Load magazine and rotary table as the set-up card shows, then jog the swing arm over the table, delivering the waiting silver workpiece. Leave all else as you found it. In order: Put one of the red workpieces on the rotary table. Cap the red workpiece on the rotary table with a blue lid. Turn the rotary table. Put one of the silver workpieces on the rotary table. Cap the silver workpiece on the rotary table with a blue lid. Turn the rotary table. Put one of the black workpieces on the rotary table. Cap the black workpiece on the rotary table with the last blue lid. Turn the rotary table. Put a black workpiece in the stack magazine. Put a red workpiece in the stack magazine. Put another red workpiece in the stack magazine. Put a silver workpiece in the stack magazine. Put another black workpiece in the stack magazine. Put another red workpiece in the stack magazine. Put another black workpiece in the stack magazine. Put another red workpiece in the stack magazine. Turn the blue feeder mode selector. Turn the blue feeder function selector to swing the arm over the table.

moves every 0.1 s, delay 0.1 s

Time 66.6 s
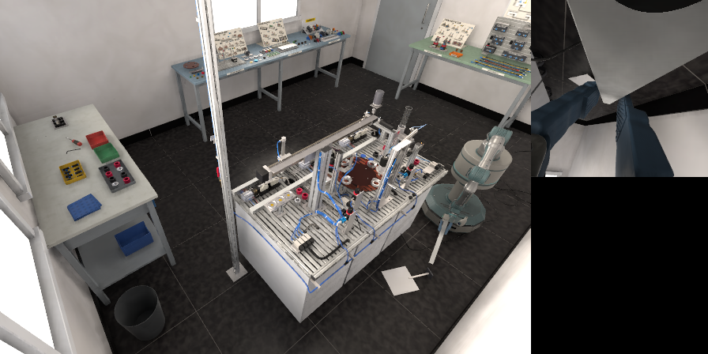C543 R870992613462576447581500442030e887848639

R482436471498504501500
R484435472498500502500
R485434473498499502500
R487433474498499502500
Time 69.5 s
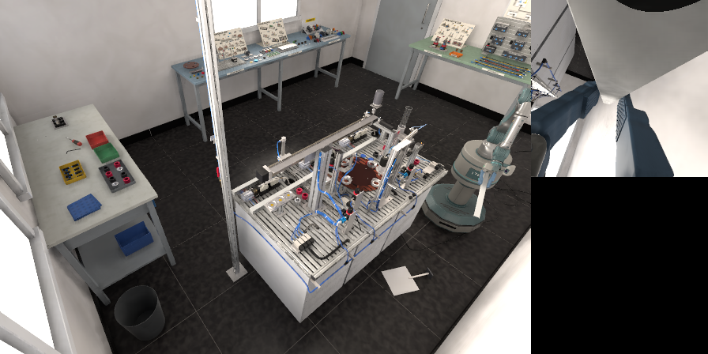C543 R873844600456561434583500445030e932727689

R495459495
R496449496
R497440499499500501500
R499433503
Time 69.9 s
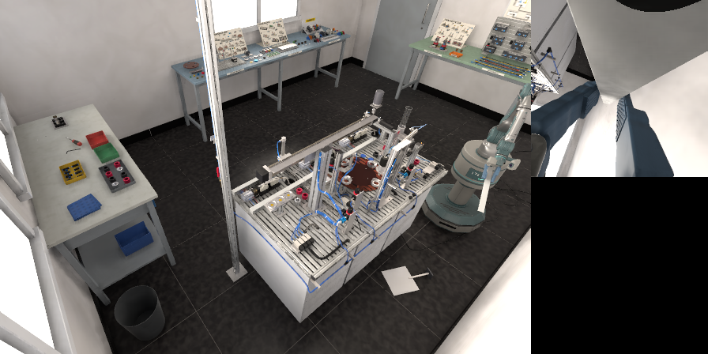C543 R871827598456561434583500445030e940723702

R503427507499500501500
R507422513
R512421519499500500500
R517423524
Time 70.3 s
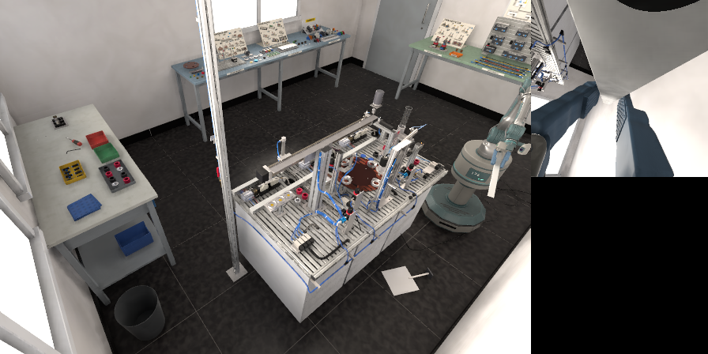C543 R873795602456560434583500445030e953722721

R520428528499500501500
R521434530
R522442531499500500500
R522452530
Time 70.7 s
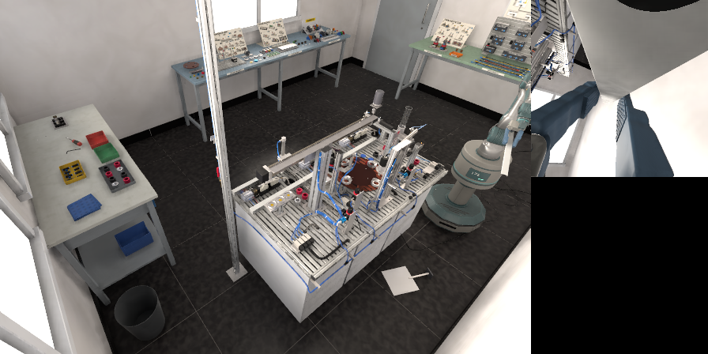C543 R882764614455559433583500445030e965725738

R519462527499499500500
R515472521
R510483513
R505492506
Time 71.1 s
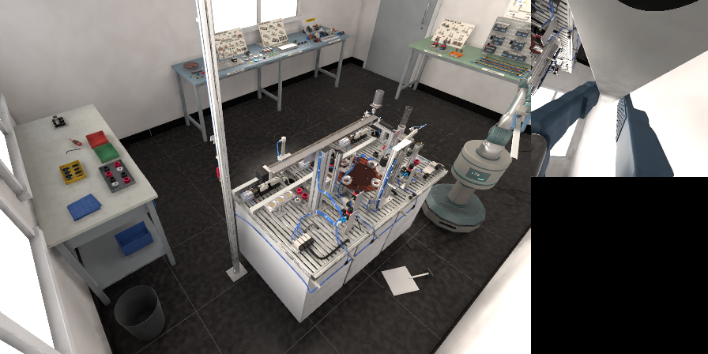C543 R889749625456559432584500446030e970729746

hold
hold
hold
hold
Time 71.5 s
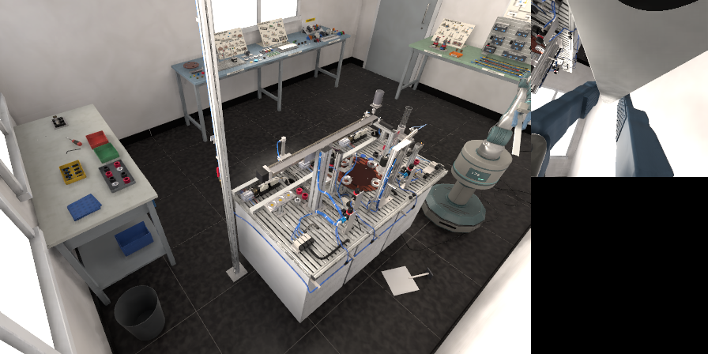C543 R890748626456559432584500446030e971729747

hold
B499498500
B497494501
B494489502
B492484503
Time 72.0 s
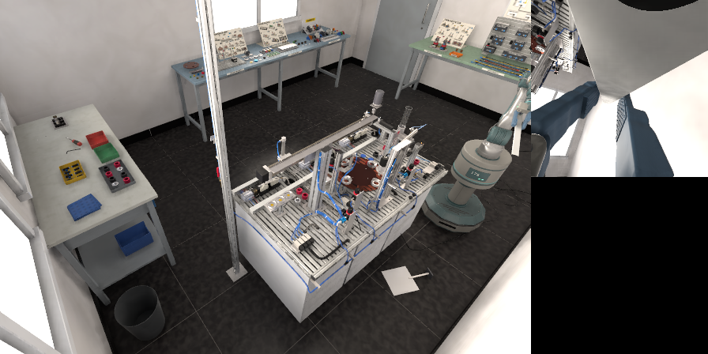C543 R889749627456559432584500446030e969729749

B490480504
B488475505
B486471506
B484467507
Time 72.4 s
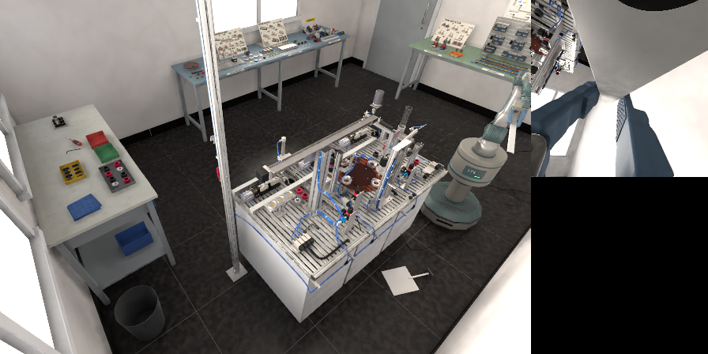C543 R885749635457559431585500447030e963729760

B481463507
B479459508
B478456509
B477452509
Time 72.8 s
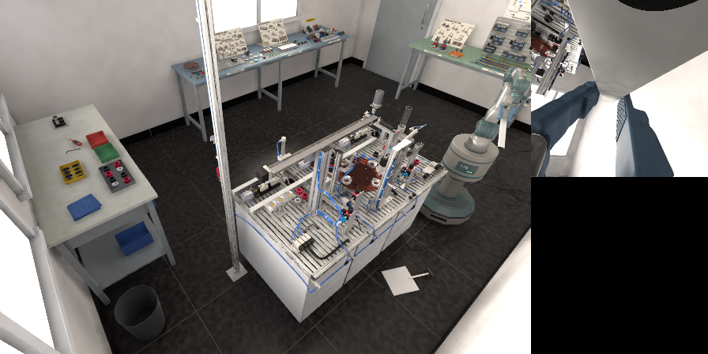C543 R878748650459559430586500449030e952729777

B475449510
B473446511
B472444511
B471441511
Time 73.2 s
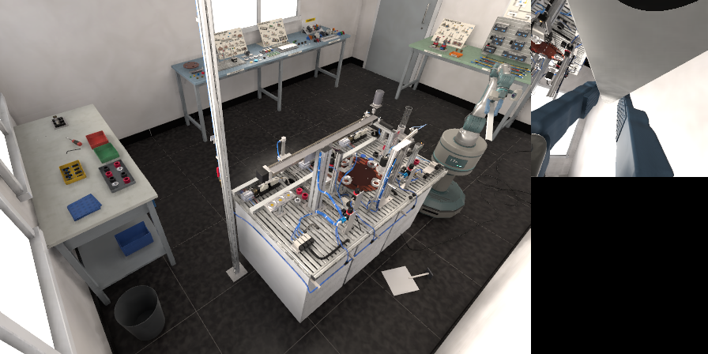C543 R867748669461559429587500452030e937729799

B470439512
B469437513
B469436513
B468435513
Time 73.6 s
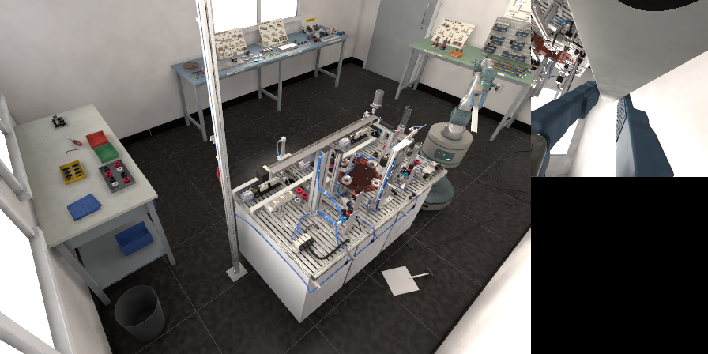C543 R853748692464559428589500455030e918729824

B468434513
B467433513
B467433513
B467433513
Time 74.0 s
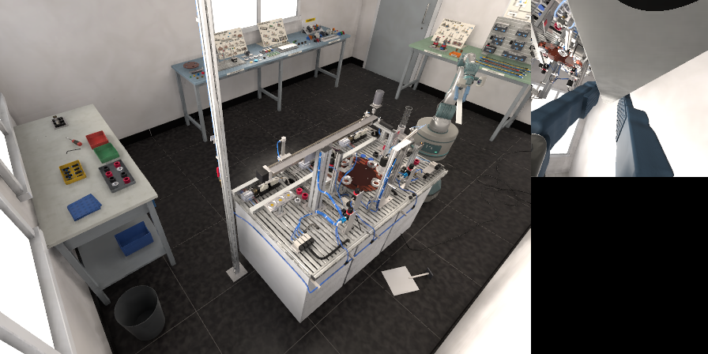C543 R837749715467559426591500458030e897729850

B468434513
B468435513
B468436512
B469437512
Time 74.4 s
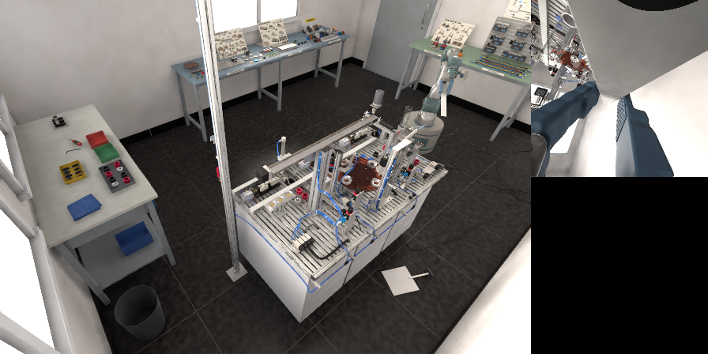C543 R821748738470559425593500462030e875729875

B470438512
B471441512
B472443511
B474446510
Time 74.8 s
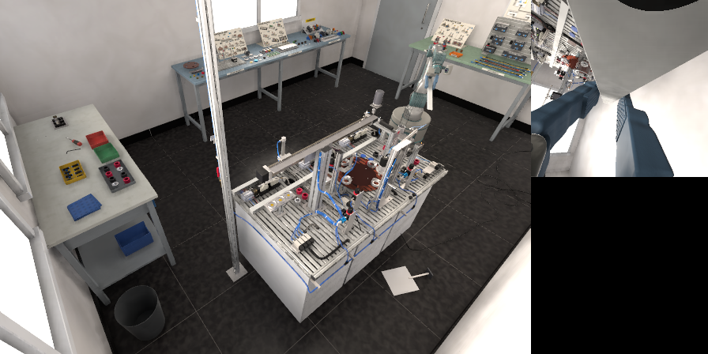C543 R805748759472559424594500466030e855729897

B475449510
B476452510
B478455509
B480459508
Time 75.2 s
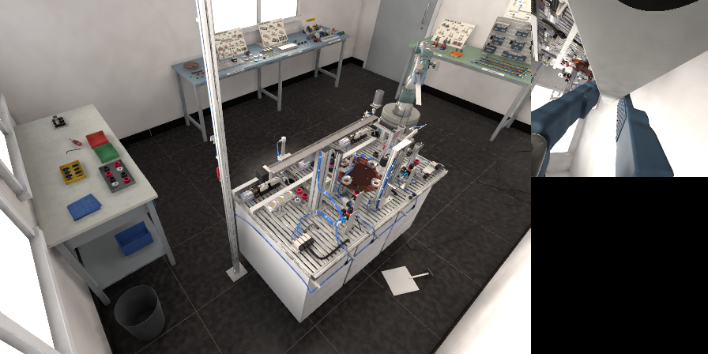C543 R791748776475559423595500468030e837729915

B481463507
B483466507
B486470506
B488475505
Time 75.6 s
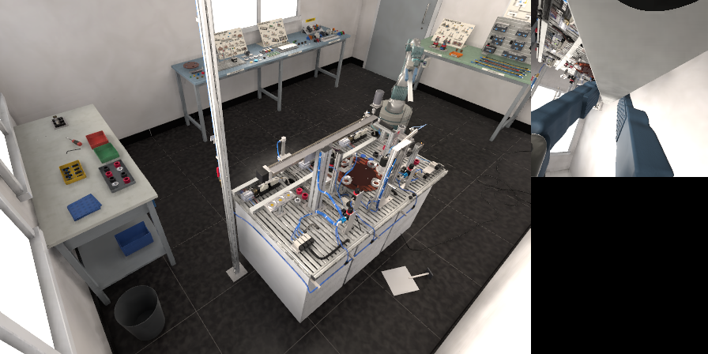C543 R781748787476559423596500470030e825729927

B490480504
B492484503
B494488502
B496493501
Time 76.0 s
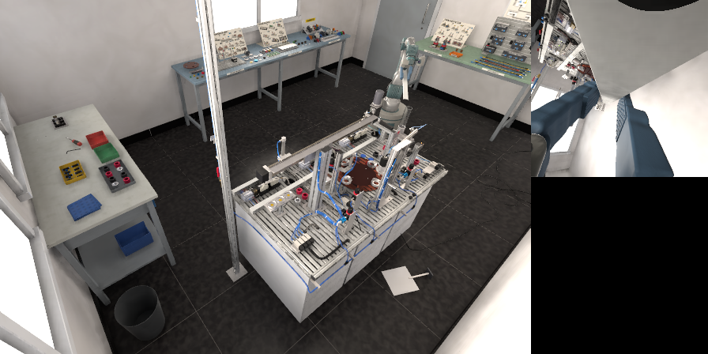C543 R775748793477559422596499472030e818729932

B498497501
B500495504
B499489508
B498481514
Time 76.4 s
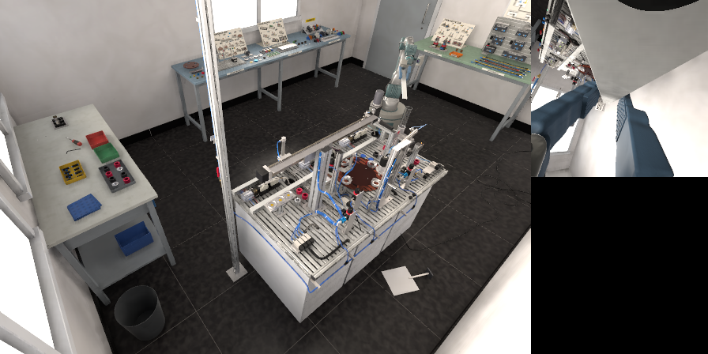C543 R775748794478559422596500472030e815729934

B498473520
B498465525
B497458529
B497452534
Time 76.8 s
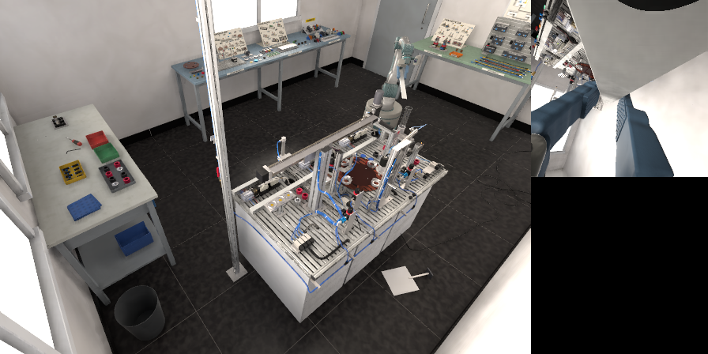C543 R770748797483559421598500479030e799729939

B497446539
B496441542
B496437545
B496434547
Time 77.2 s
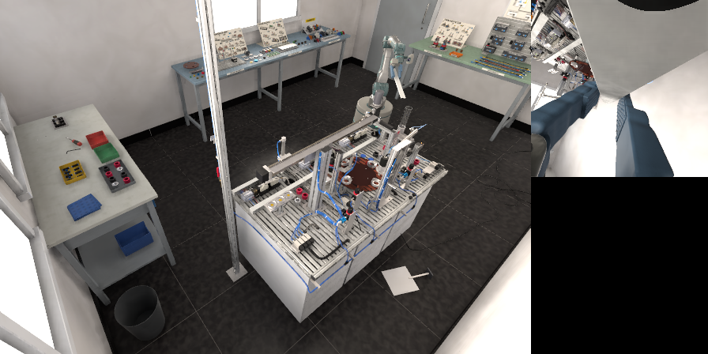C543 R760748801492559419600500490030e771729946

B497431549
B497429550
B496429550
B496430550
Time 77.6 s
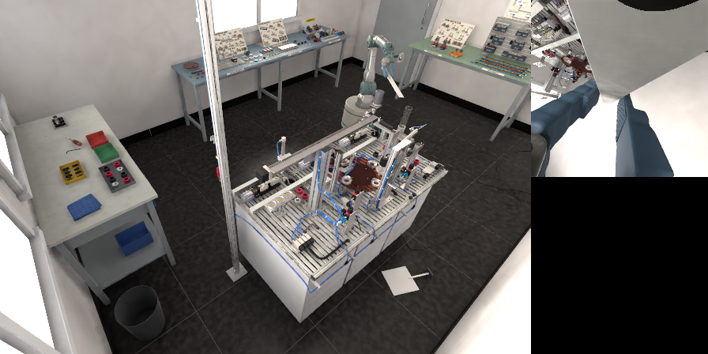C543 R747748804505559419600500505030e736729949

B496431550
B497432548
B497435546
B496440543
